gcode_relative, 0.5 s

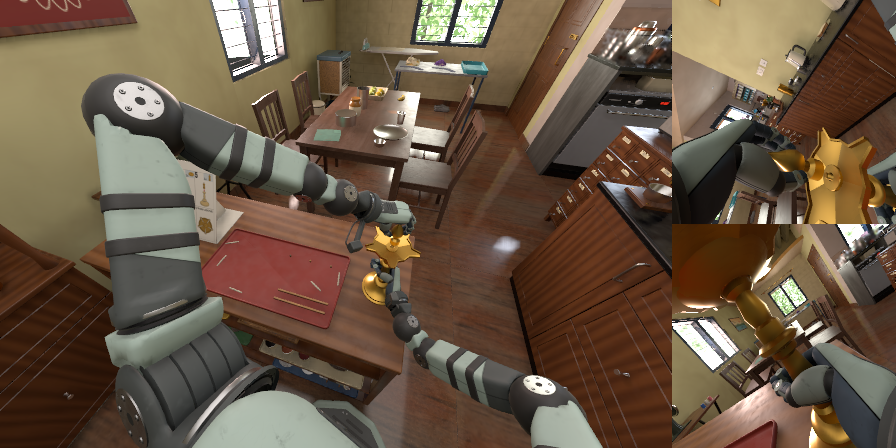R 524 162 955, 17 98 -2, 98 -17 2, 0, tips 12 40 102, 17 43 106, 4 37 103, -10 38 102. L 516 115 1140, 37 -12 -92, -55 77 -32, 23, tips 13 -18 105, 20 -54 106, 6 -53 105, -8 -36 47. Base. Head 33 46. Camera 123 45 1549, 58 37 -72, 54 -84 0

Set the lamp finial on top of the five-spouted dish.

T1 G91 G1 X0.1 Y0.3 Z-0.1
T2 G91 G1 X1.5 Y1.2 Z-7.6 A0.0 B0.0 C0.0 S8.8
